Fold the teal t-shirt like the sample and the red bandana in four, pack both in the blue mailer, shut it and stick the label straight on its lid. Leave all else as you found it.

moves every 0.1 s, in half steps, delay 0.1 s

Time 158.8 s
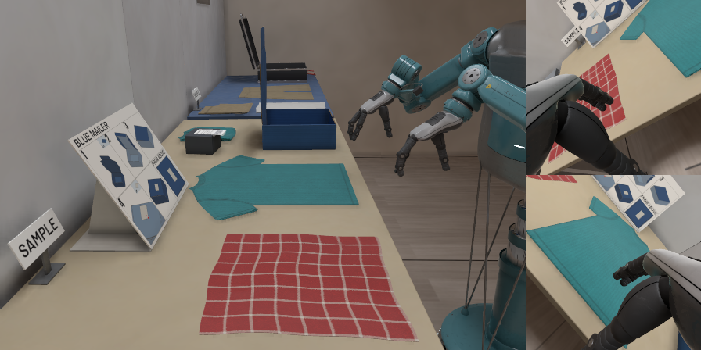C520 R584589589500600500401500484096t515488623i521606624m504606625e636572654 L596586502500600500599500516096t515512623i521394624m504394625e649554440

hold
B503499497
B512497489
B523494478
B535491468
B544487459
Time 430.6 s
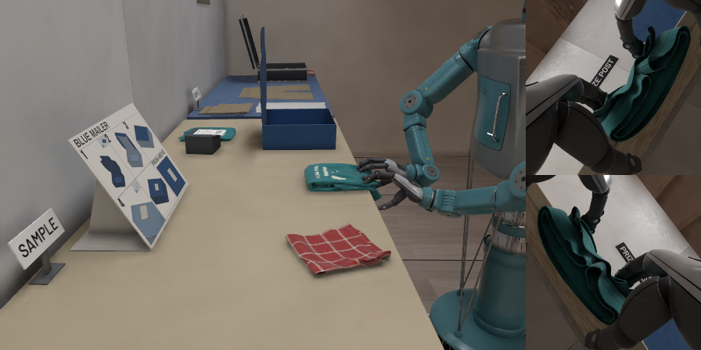C520 R584629599408538503463413467068t515506624i521590625m504588625e639581657 L583629564408539503536586464075t515493624i521396625m504412625e662595496

R499496499t500504500i500494500m500496500 L497496503t500499500i500502501m500501500
R499496499t500505500i501494500m500495500 L499494501501500501500t500493500i500509502m500502500
R500496497t500504500m500496500 L500494500t500499500i500504501m500502500
R501496499t500504500i500495500m500495500 L501494501t500496500i500507500m500505500
R501496499t500504500i500495500m500496500 L501496501t500497500i500503498m500505500
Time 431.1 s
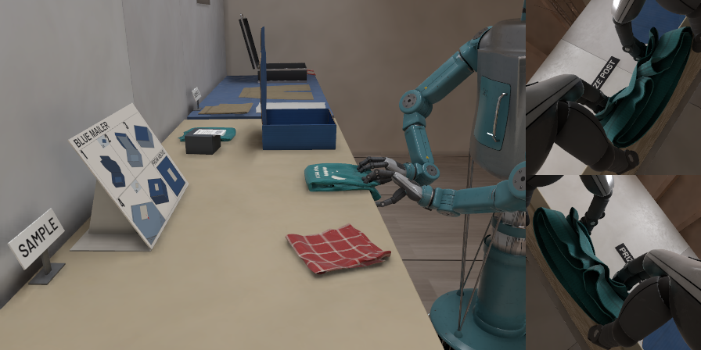C520 R583627598408538503463413466055t515512624i521583625m504581625e639580657 L582628565408538503535587464063t515489624i521405627m504416626e662595496

R501494499t500504500i500495500m500495500 L500496503t500497500i500504498m500505500
R503494497t500504500i500495500m500496500 L500494503t500497500i500507499m500505500
R501496499t500504500i500495500m500495500 L503494503t500497500i500511500m500506500
R500496497t500504500i500495500m500496500 L503496503t500497500i500512500m500506500
R501494496t500504500i500495500m500495500 L501494501t500492500i500511500m500506500
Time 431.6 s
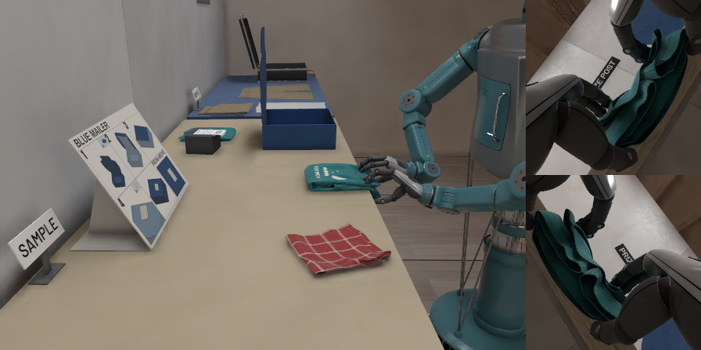C520 R584626598408538503463413466043t515518624i521577625m504575625e639580658 L583626566408538503535587464050t515485624i521415626m504424626e662595496

R503494497t500504500i500495500m500496500 L501492501500500497500t500496500i500512500m500506500
R501494499500500497500t500504500i500495500m500495500 L503494503t500493500i500512500m500506500
R501494499t500504500i500495500m500496500 L503496503500500497500t500497500i500505500m500505500
R501492499500500497500t500504500i500495500m500495500 L503496503500500497500t500495500i500506500m500506500
R503494497t500504500i500495500m500496500 L501494501t500496500i500507500
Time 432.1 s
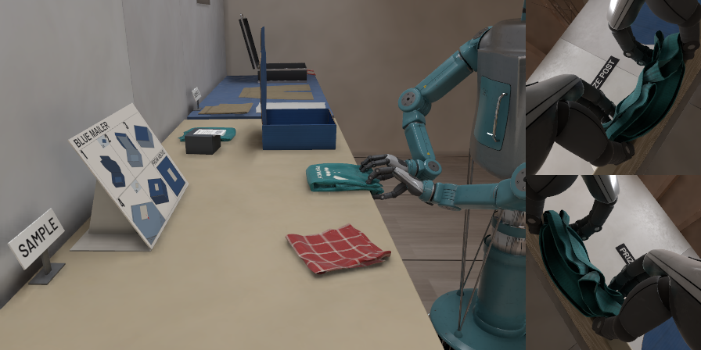C520 R584624597408539503462414466031t515523624i521570626m504568626e638579659 L583625566408540503536586464032t515477625i521428626m504432626e662595495

R501494499500500497500t500504500i500494500m500495500 L503494503500500497500t500496500m500505500
R501494499t500504500i500494500 L501494501t500495500i500507500
R501494499500500497500t500505500i500494500m500494500 L501496501500500497500t500495500i500508500m500505500
R503498500500500497500t500505500i500494500 L501498501500500497500t500495499i500507499
R503498500500500494500t500505500i500493500m500494500 L503498500500500494500t500495500i500508499m500506500
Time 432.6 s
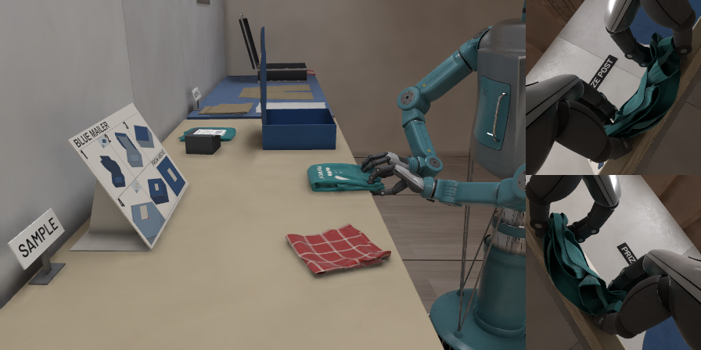C520 R585623596409542503460415466019t515529625i521563626m504561626e638578660 L584623567409542503538585464019t515471625i521436627m504439626e663595494

Rt500505500 Lt500495500m500504499
R500500500500500497500t500505500 L501500499500500497500i500504499
Ri500495498 Lt500495500
Rt500513496i499487496m500494497 Lt500494500m500506500
Rt502524490i499480492m500490495 Lt500494500m500505500
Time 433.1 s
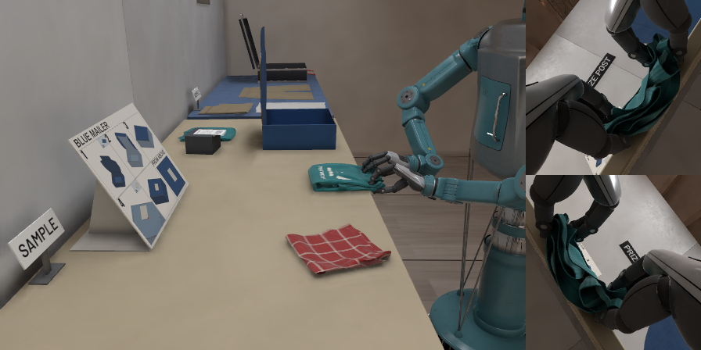C520 R585623596410544503458416467012t516532625i521560626m504558626e637577661 L584623567410544503541584464011t516467625i521438626m504442625e664595493

Rt503530486i498476490m500488494 Lt499493499m500506499
Lt499492499m501508499
Rt502526488 Lt499496499m501506499
Rt502526488 Lt501484495i499512497m501507497
Rm501488495 Lt502472489i499520493m501511493
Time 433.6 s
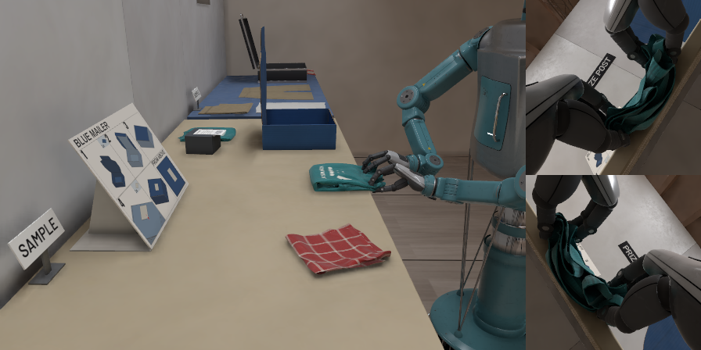C520 R585622596410543503458415467005t517537624i525557626m504556625e637577661 L585623567410544503540584464008t515464626i521438626m504445628e664595493

Lt504465484i499524490m501514492
Rt502527488i495477490
L500506500
Li493520491
Ri498476490
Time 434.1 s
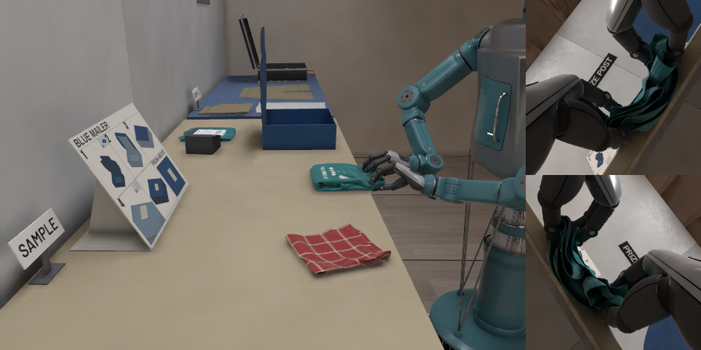C520 R585622596410543503458415467005t516537624i520557626m504555626e637577661 L584622566410544503540585465003t518461625i528442626m504444627e664595493

hold
Rm501488495 Li495521491
Rt502528487
Rt502529487
Ri497476489m501488494
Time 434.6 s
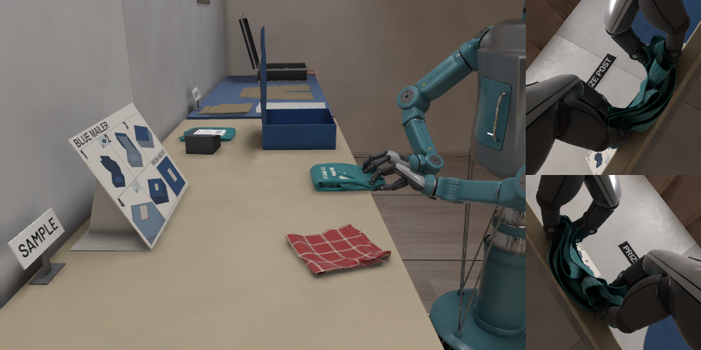C520 R585622596410543503458415467005t516536624i522556627m504555626e637577661 L585623567410544503540584464002t516460625i520440626m504445627e664595493

Li500522491
hold
hold
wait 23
R499500501 L497498497
R499494501 L497490497500500497500
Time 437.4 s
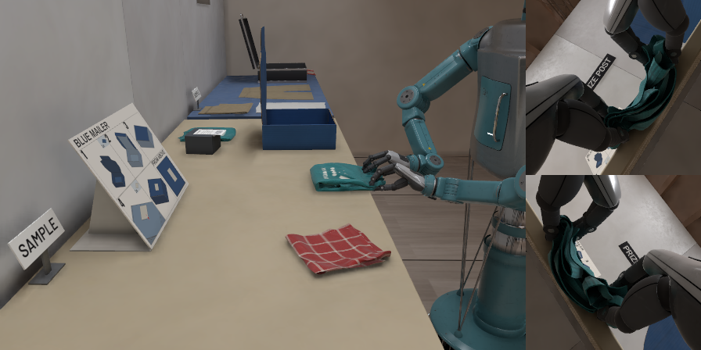C520 R585622596410543503458415467005t516536624i521556627m503555626e637577661 L585623567410544503540584464002t516460625i516441625m504445627e664595493

R497484503501502496500 L494480497
R497474503500502494500 L493470499500500497500
R494464503500500494500 L491460498498498496500
R492460500500500494500 L489456498500498494500
R487456499500500492500 L486456501501500493500
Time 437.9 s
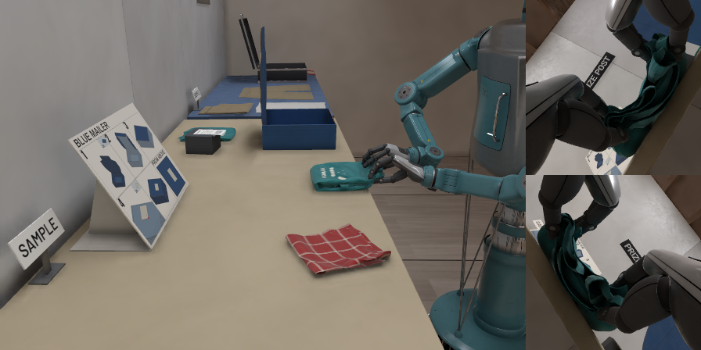C520 R585616597412547503455417467004t516536624i521555626m503555626e636574664 L583616566412547502543583464001t517460625i516441626m504445627e664594491

R484456499498500490500e482468516 L482456499500500492500
R480456501500500492500e481464515 L480456501500500492500e480490492
R477458501500500492500 L479456500500500492500
R476458503501500490500 L477458501501500490500
R475460501501500490500 L476460503501500490500
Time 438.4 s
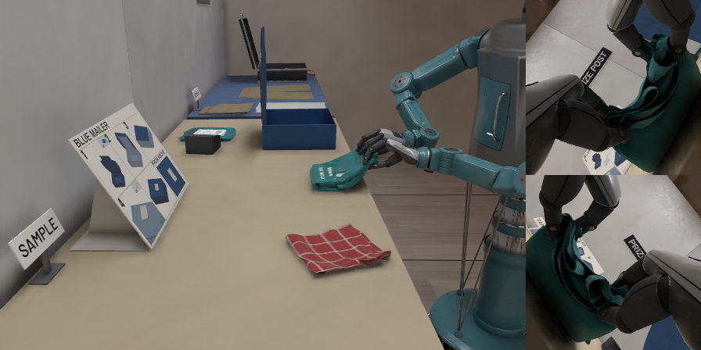C520 R580605597416554503448421467004t516536624i521555626m503555626e632566669 L578604566416554503550579463001t517460625i516441625m504445627e660592489

R475460501500500492500 L475460501500500492500
R473462500498500490500 L473462500500500492500
R472464501498500490500e485464508 L470464500500500492500
R469464501500500492500 L469464501500500492500
R468466503501500490500 L469464501501500490500
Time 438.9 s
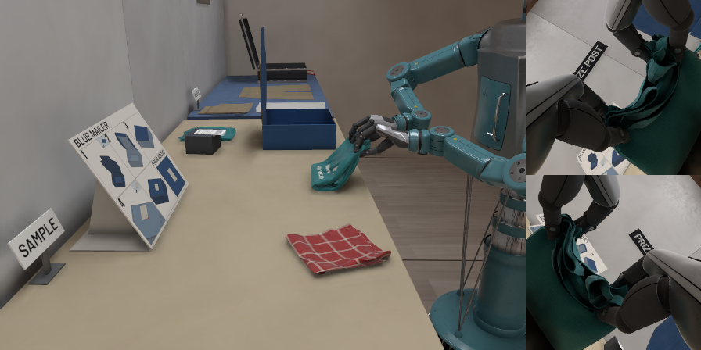C520 R573595597421561503441426468004t516536624i521555626m503555626e629558672 L571595567421561503556574463001t517460625i516442625m504445627e653589489

R466466502501500490500 L467466500499500489500
R466468502500500492500 L465468500498498490500e458476505
R465468500500500492500 L462470500500498492500
R463470502498500490500 L463472502500500492500
R463470502498500490500 L465470500500500492500
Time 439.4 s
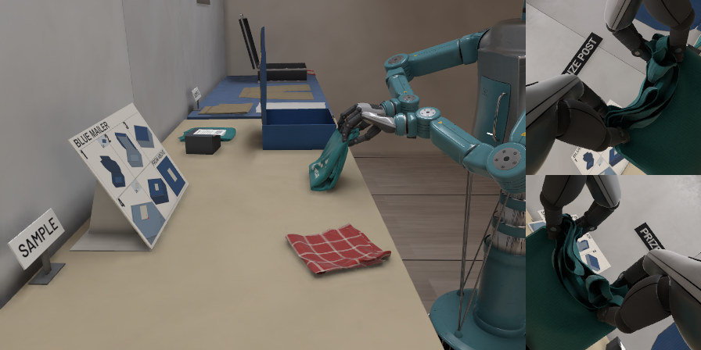C520 R564586597427568503435431467004t516536624i521555626m503555626e626550674 L562586567427568502563569463001t517460625i516442625m504446627e643584490

R463472502500500492500e489468498 L465472500500500492500
R463474502500500492500e488468495 L462474500501500490500
R463478502500500492500e491474498 L463478502500500492500
R469480501501500493500e493480496 L467482500500500494500
R477486501501500496500e494484495 L476486500501500496500
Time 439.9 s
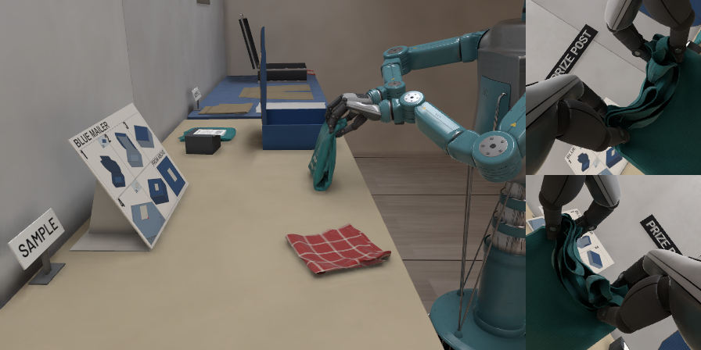C520 R554580598432574502430436468004t516536624i521555626m503554626e624542673 L553580568432573502568564463001t517460625i516442625m504446627e634578493

R483490501500500497500 L484490499501500496500
R492496500 L492494500
L497498500
hold
hold
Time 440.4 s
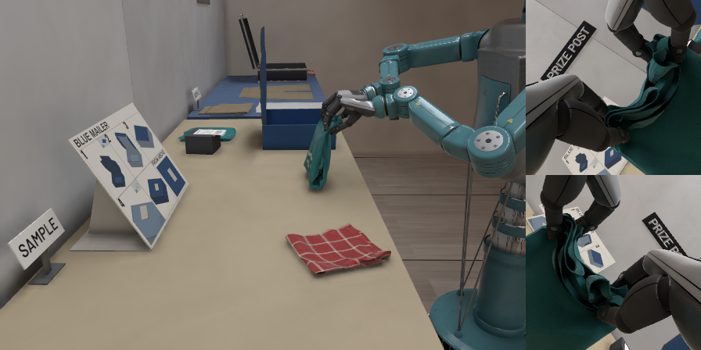C520 R551578598434575502429438468004t516536624i521555626m503554626e623540673 L550578568434575502569562463001t517460625i516442625m504446627e631575494

hold
hold
hold
hold
hold
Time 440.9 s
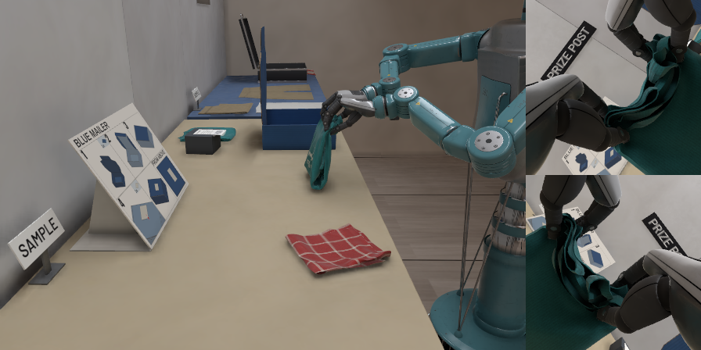C520 R551578598434575502429438468004t516536624i521555626m503554626e623540673 L550578568434575502569562463001t517460625i516442625m504446627e631575494

R499498501
R497492500 L497492500
R494484500 L494484500
R490474499 L492474500
R486466501 L487466502
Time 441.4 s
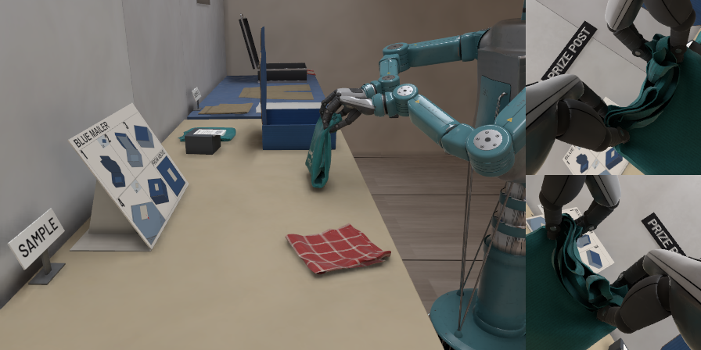C520 R551576598434575502429438468004t516536624i521555626m503554626e623539673 L549576568434575502569562463001t517460625i516442625m504446627e631574494

R485458502 L485458502
R483452501499502501500e494470497 L485454502500500503500
R483450501e494466497 L484450499
R483448501 L483448501
R483448501 L483448501e475466507
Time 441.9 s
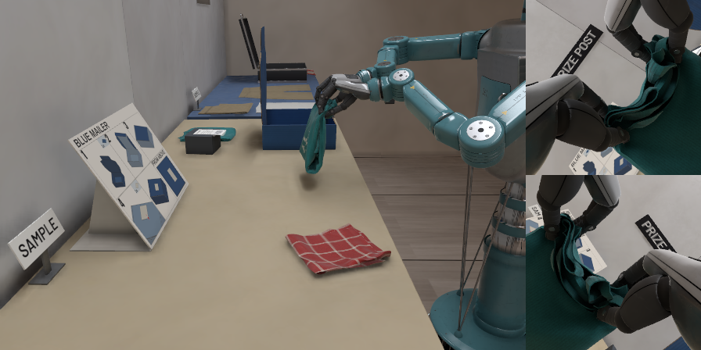C520 R546564598433574503429437469004t516536624i521555626m503554626e621532673 L545564568433574502568563463001t517460625i516442625m504446627e626570496

R483448501 L483450501e476466505
R484448499 L484450499
R484450499 L486450501
R486454501 L486454501
R489460501 L487460499
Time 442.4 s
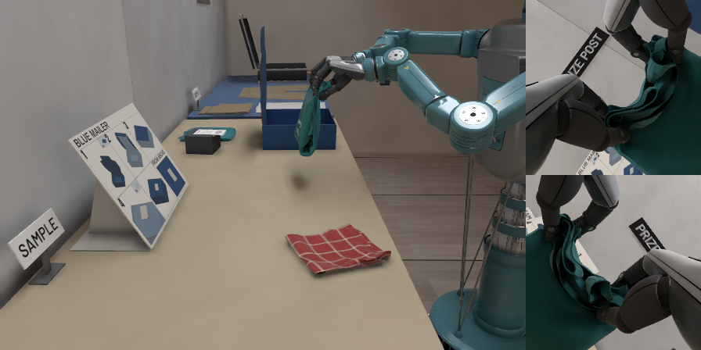C520 R542551598433574503429437469004t516536624i521555626m503554626e621525672 L541551568433574502568563463001t517460625i516442625m504446627e620561498

R492470500 L490468499
R494480500e500482497 L493478499
R497488500 L496488502
hold
R500500500 L500500500
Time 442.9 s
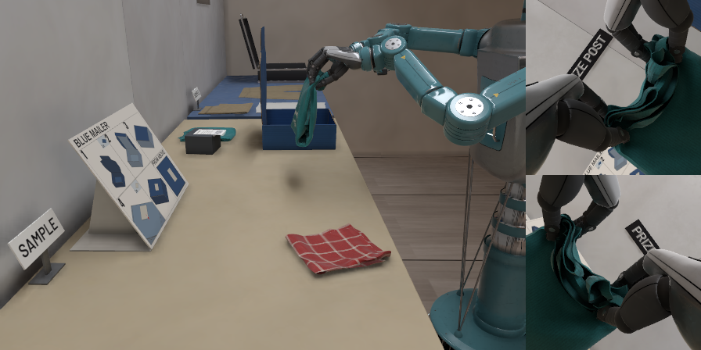C520 R540545598433574503429437469004t516536624i521555626m503554626e621520671 L539545568433574502568563463001t517460625i516442625m504446627e617557499

hold
hold
hold
hold
B500499500
B501493500
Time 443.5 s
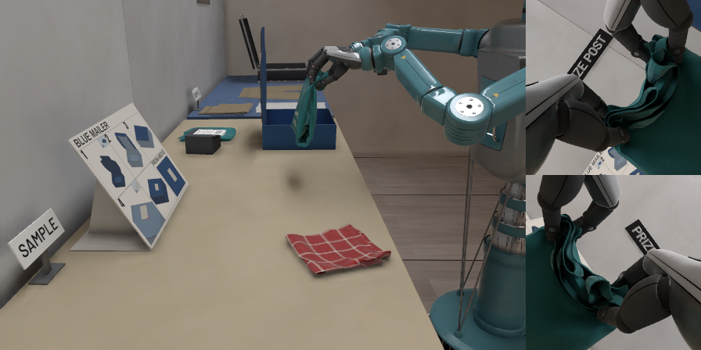C520 R540545598433574503429437469004t516536624i521555626m503554626e621520671 L539545568433574502568563463001t517460625i516442625m504446627e617557499

B503484500
B504476500
B505468501
B505461501
L501500501500498500500 B506454501
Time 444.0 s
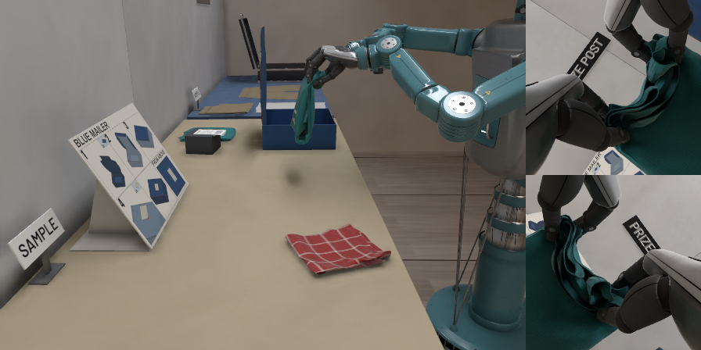C520 R539545608433574503429437469004t516536624i521555626m503554626e620520681 L538545578433574502568563463001t517460625i516442625m504446627e616557509

B507448500
L500500503 B509443500
B509439501
B509435501
B510432501
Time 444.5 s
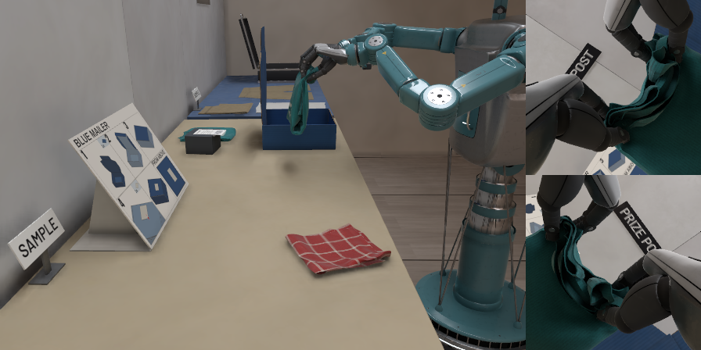C520 R536545636433574502429437468004t516536624i521555626m503554626e617520710 L535545607433574502569563464001t517460625i516442625m504446627e613557538

B510431501
B510431501
B510431501
B510432501
B510435501
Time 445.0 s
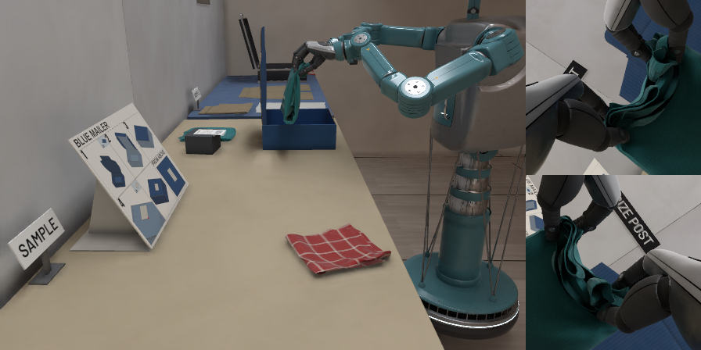C520 R532545674433574502429437468004t516536624i521555626m503554626e612520748 L531545644433574502569563464001t517460625i516442625m504446627e610557576

B509438501
B508442501
B507448501
B507454501
B506460500
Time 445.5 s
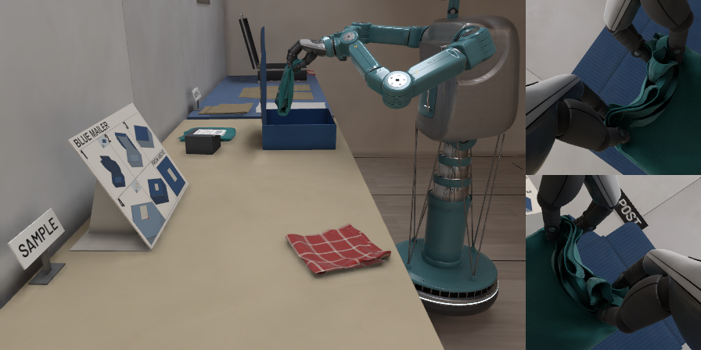C520 R528545707433574502429437468004t516536624i521555626m503554626e608520781 L528545677433574501569563464001t517460625i516442625m504446627e606557609

B505467500
B504475500
B502483500
B501491500
hold
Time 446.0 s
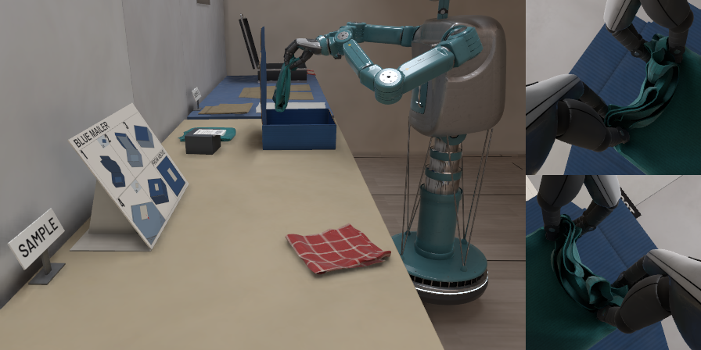C520 R526545723433574502429437468004t516536624i521555626m503554626e606520797 L526545694433574501569563464001t517460625i516442625m504446627e604557625

hold
hold
hold
hold
hold
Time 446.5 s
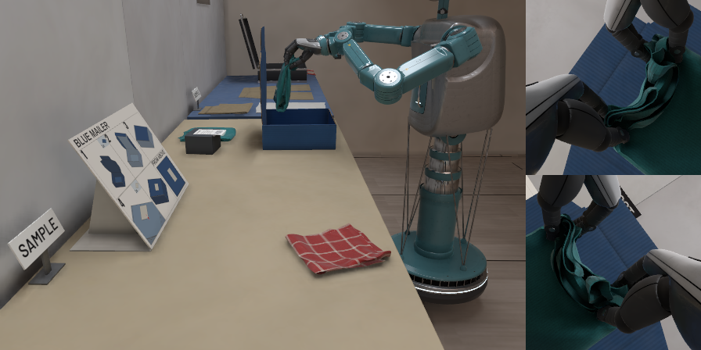C520 R526545723433574502429437468004t516536624i521555626m503554626e606520798 L526545694433574501569563464001t517460625i516442625m504446627e604557626

hold
R496506502 L496506502
R492512506 L492512506
R486520509 L486520509
R484526512 L482524511500502500500
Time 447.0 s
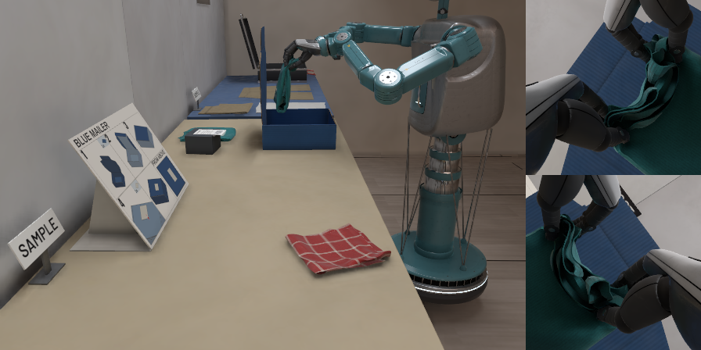C520 R526546724433574502429437468004t516536624i521555626m503554626e606521798 L525546694433574501569563464001t517460625i516442625m504446627e604558627

R482532511 L481532512
R483538509500502500500 L479536511500502500500
R486540506 L485540508
R490542505 L492542503
R493544502e498520496 L494544500
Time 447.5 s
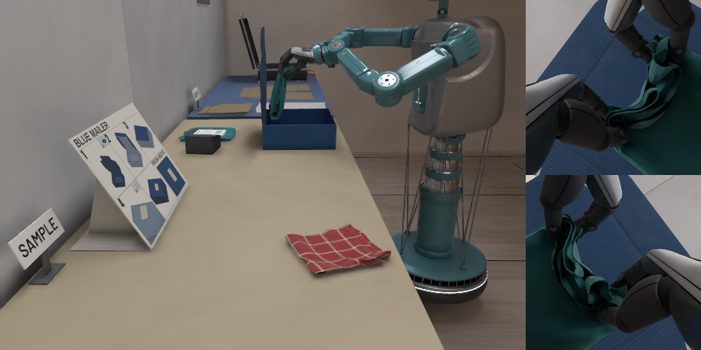C520 R521555727433574502429437468004t516536624i521555626m503554626e606527798 L520555697433574502569563463001t517460625i516442625m504446627e605561629

R496546502 L494546500
R497546500 L497548500
R497550500 L497548500
R497546500 L497546500
R500544500 L500544500
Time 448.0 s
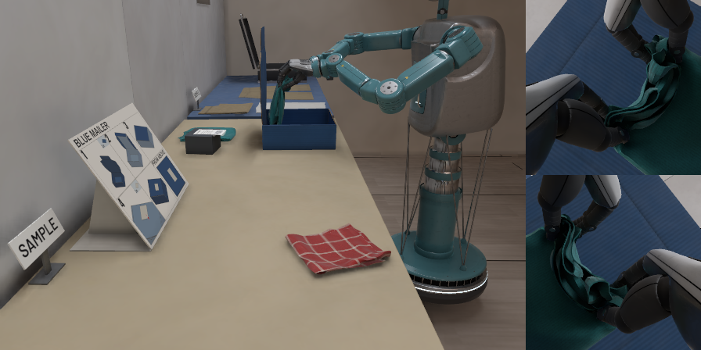C520 R520567727433574502429437468004t516536624i521555626m503554626e606534796 L519567697433574502569563464001t517460625i516442625m504446627e609567630

R503540500500500497500e501516496 L503540500501500499500e510512495
R508536500e500510497 L508538500501500496500
R520530499500500494500 L521532498500500494500
R534532498500500492500 L534530498498500493500
R538528500500500492500 L538528500500500492500
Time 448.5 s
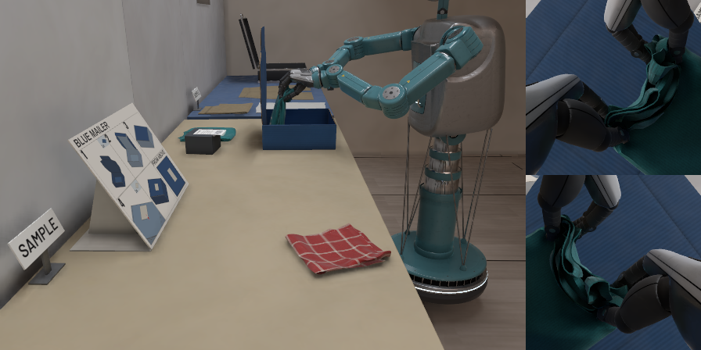C520 R522578727435576502428439468004t516536624i521555626m503554626e606539796 L521578697435576502570561464001t517460625i516442625m504446627e612571629

R538530500501500490500 L537528498501500490500
R535530500501500487500 L534530498499500489500
R534530498499500486500 L534530498499500486500
R531530499499500486500 L533530500498500485500
R531532499501500484500 L531530499498500485500
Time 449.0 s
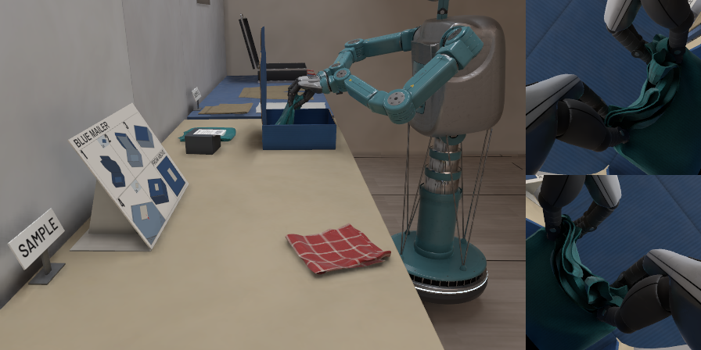C520 R532586726443582502422446469004t516536624i521555626m503554626e608541799 L531586697442582502576554463001t517460625i516442625m504446627e616575626

R530532500501500484500e501498501 L530534497501500484500
R528532499501500484500e501498501 L528534499501500484500
R525532499499500483500e501500501 L525534499499500483500
R524536500499500480500e500502500 L524534500499500480500
R521536500499502477500e499500499 L520536499499500480500
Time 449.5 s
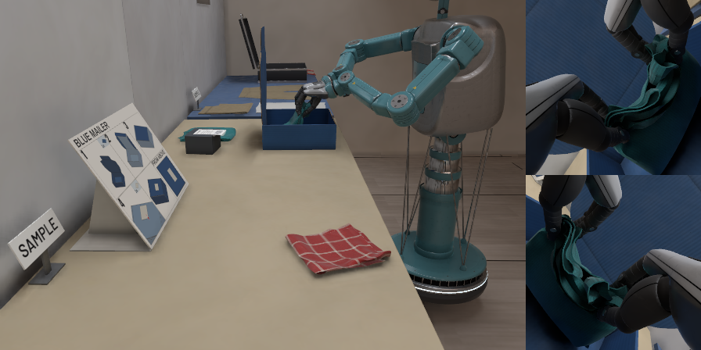C520 R540594726455589502415457468004t516536624i521555626m503554626e609542799 L539595696455589502582543463001t517460625i516442625m504446627e618577625

R518536501499502477500e498500496 L520536499499500477500
R517534499499500480500e498500496 L517534499498500479500
R514530499499498483500 L513528501499500483500
R508524500499500486500 L508524500499500486500
R506516500499500489500 L506518500501500490500
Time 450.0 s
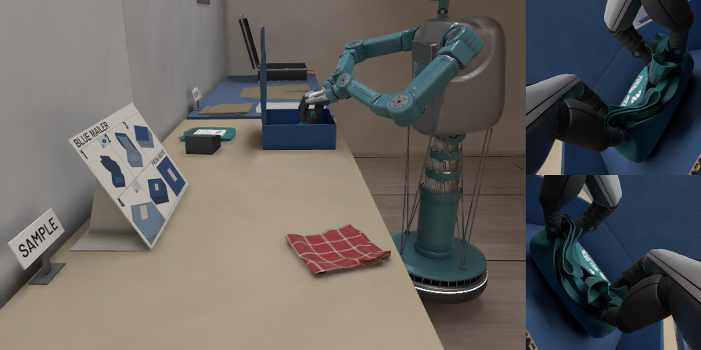C520 R545604726471596501409473469004t516536624i521555626m503554626e608543798 L544604696471596501589527462001t517460625i516442625m504446627e618577625

R503508500
L501502499
R500500500
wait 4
L499500499
hold
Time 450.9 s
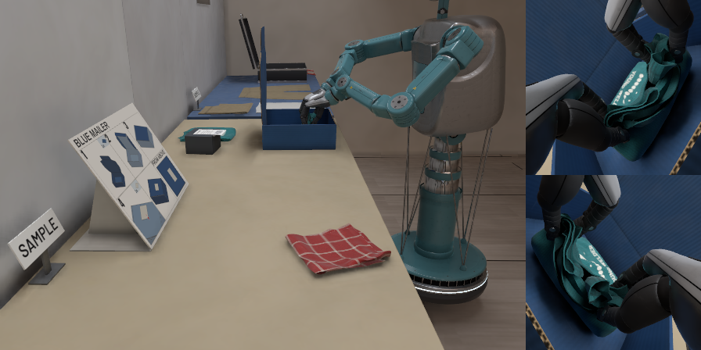C520 R546606726476597501408477469004t516535624i521555626m503554625e608543798 L545606696475597501590523462001t517460625i516442625m504446627e618577626

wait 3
R503502500 L503502500500498497500
R506504500500500497500 L506504500498498496500
R508506500500500494500 L508506500500500494500
R510508498501500493500 L510508498500500494500
R510510498501500493500 L510512498500500492500
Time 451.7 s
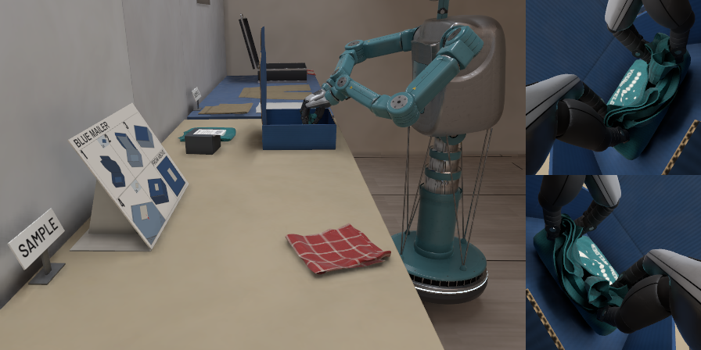C520 R548607726478598501407480469004t516535624i521555626m503554625e608543798 L547607696478598501591520463001t517460625i516442625m504446627e618577626

R510512498500500492500 L510514498498500490500
R508516500499500489500 L508514500498500490500
R508516500501500490500 L508514500498500490500
R507516501500500492500 L508516500501500490500
R506516500500500492500 L506516500500498492500
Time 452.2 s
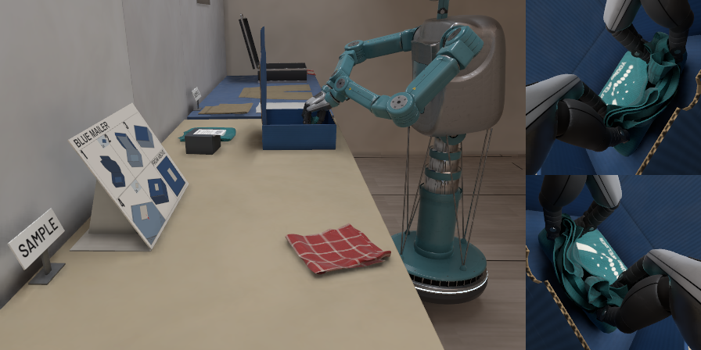C520 R550611725486599501406487469004t516535624i521554626m503554625e608543797 L549611696487599500592512463001t517460625i516442625m504446626e618577626

R503516500500500492500 L503516500500498492500
R503514500501500493500 L503514500500500492500
R501510501500502494500 L501510499
R503508500 L500508500500500497500
R501504499500500497500
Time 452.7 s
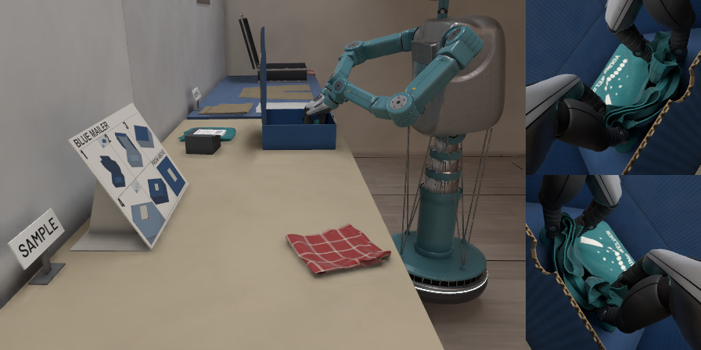C520 R551614726492600501405493470004t516535624i521554626m503554625e608544796 L550614696493600500593507463001t517460625i516442625m504446626e618578627

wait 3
R499500501
hold
R497500500t503528488i498480491m501490495 Lt501471486i504519492m501511494
Rt501518494i499489495m501495497 L497502500t500483493i504512496m500505496
R496500499t499504499i499501499m501503500 L496502502t498499498i502504499m500497499
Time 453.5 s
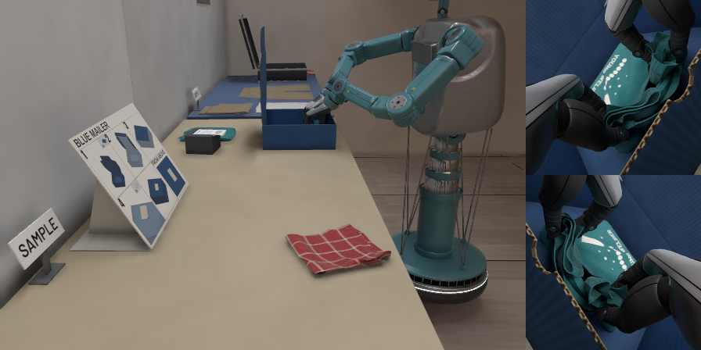C520 R551615725493600501405494469004t516535624i522554626m503554625e607544796 L550615696493600500593506463001t518460625i518442626m505446626e618578627

R496500499t499500500i498505499m501505500 L496500504t496505499i499499500m499495499
R494500497t499499500i499505499m501506500 L496500502t496504499
Rt499497500i500505499m500506500 L494500500t496506499i501496499m500494499
R496500499t499496500i500505500m500506500 L494500500i501496499
R496500499t499495500i500505500 L494500503t498506500i501494500m500495500
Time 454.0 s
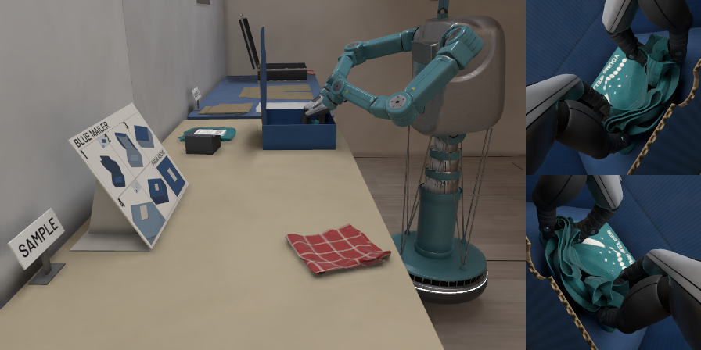C520 R550615725493600501405494469012t515533625i521561625m504560625e607544795 L549615696493600500593506463011t515467624i521441626m504441625e618577628

R494500497t500495500m500503500 L494500503t500505500i500495500m500496500
R494500497i500502500m500503500 L494500503i500496500m500496500
R493498499t500496500i500503500m500504500 L496498502t501504500i500496500m500495500
R493496499i500503500 L494496503
R494494497t500496500i500504500m500504500e496490496 L494494503t501504500i500495500m500495500
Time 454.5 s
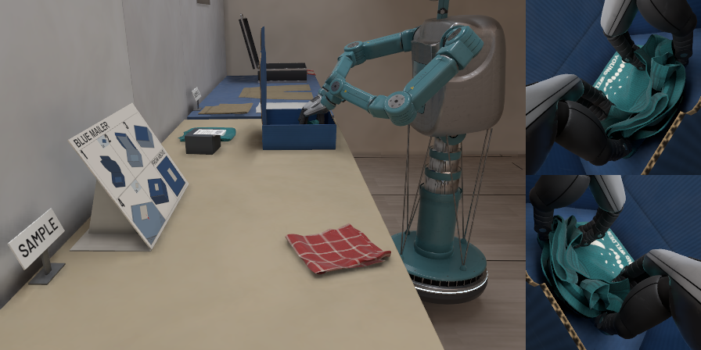C520 R549615725493600501405494469024t515527625i521566625m504566625e607544794 L548615697493600500593506463025t514473624i521434625m504434625e617577629

R496494499i500504500m500503500 L496494502
R496490499500500503500t500496500i500504500m500504500 L497490500t500504500i500496500m500497500
R499484499 L497484500500500503500e493490493
R500474500500500503500t500497500i500503500m500503500 L499474501t500503500i500498500m500497500
R500462500499500504500 L500462500500502503500
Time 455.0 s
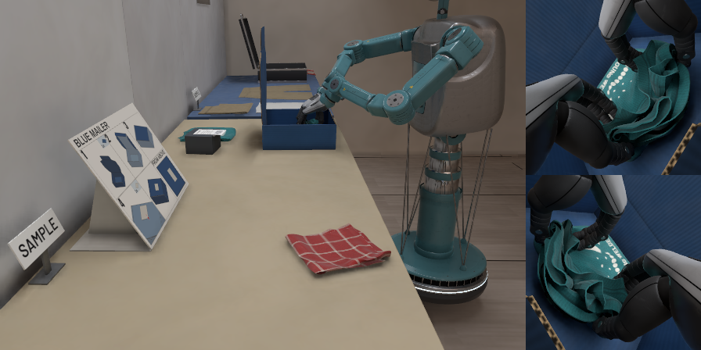C520 R548612724492600501405493469035t515522625i521572625m504572625e606542794 L547612697492600500593507463035t515478624i522428625m504428625e616576629

R500456500499500504500t501497500i500503500m500502500 L500456500502502504500t500502500i500498500m500497500
R500456500502500504500m500502500 L500456500500500506500
R499458499502500504500i500502500m500502500 L499458501500500506500t500502500i500497500m500498500
R499460499500500506500t500498500e499474507 L497460500500500506500
R500460500t500498500i500502500m500502500 L497460500t500503500i500497500m500498500
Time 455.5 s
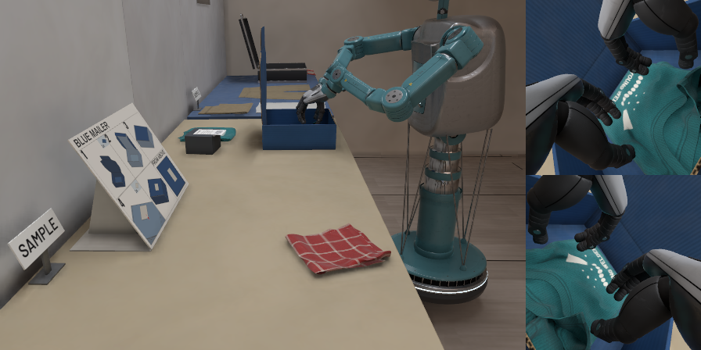C520 R547601724488599501405489469041t515519625i521575625m504575625e606538796 L547601697488599500592511462040t515481624i522426625m504425625e613573628

R500462500499500504500 L500460500499500504500
R499464499500500506500t500498500i500502500m500502500 L500462503500500506500m500498500
R497466500 L499468501
R499472499500500503500t500498500m500502500 L497474500500500503500t501501500i500499500
R500482500500500503500i500501500m500501500 L500480500500500503500
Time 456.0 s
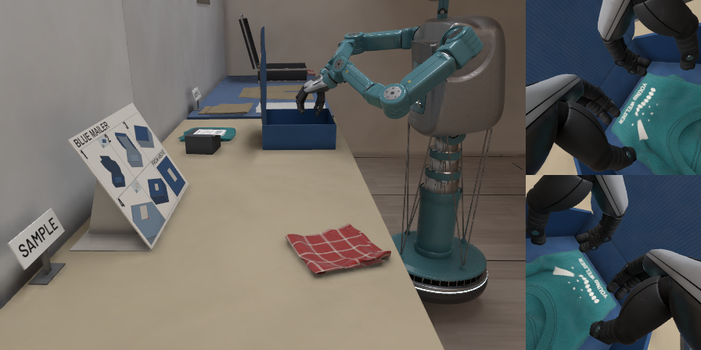C520 R547591724484599501406485469046t515516625i521577625m504577626e606532798 L546591698484599501592515463046t515483624i522423625m504422625e611570628

R500488500 L500488500
hold
hold
hold
hold
hold
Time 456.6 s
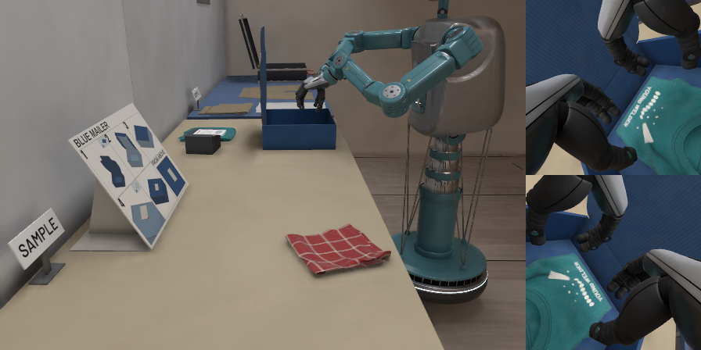C520 R547589724482598501406484469048t515515625i521578625m504578626e606531798 L546589697483599501591516463047t515484624i522422625m504422625e611569628

R501500499
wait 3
R492504500 L493502499
R485506502 L484506499
R475512504500500497500 L474512498500500497500
R468518506500500494500 L467518497500500494500
R462524506500500494500e492502482 L463522496500500494500
